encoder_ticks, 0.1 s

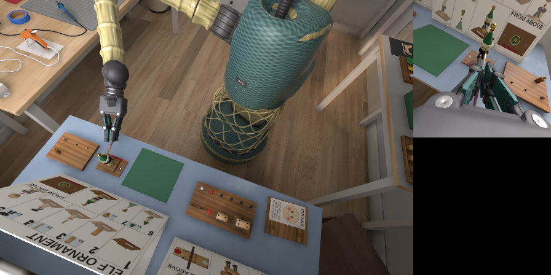R joints 125 59 49 121 57 22 51, 775 -178 69, 68 51 -53, 60 -80 0, 5. Torso joints 408. Base. Camera 825 258 734, -39 -24 -89, -66 75 8
3476,2714,2606,3429,2696,2301,2629,5,408,0,0,2048

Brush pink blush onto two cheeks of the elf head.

3474,2713,2609,3429,2692,2302,2632,0,408,0,0,2048
